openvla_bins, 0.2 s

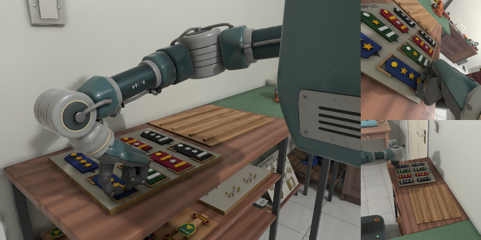R -111 148 551, 0 95 30, 70 -22 68, 2, tips 17 34 106, 18 57 108, 6 45 63, -10 43 56, -22 42 51. Base. Camera 1175, -1 -95 -30

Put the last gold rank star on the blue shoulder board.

128 128 128 128 128 128 15 128 126 128 128 129 128 128 128 128 128 128 128 128 128 128 128 128 128
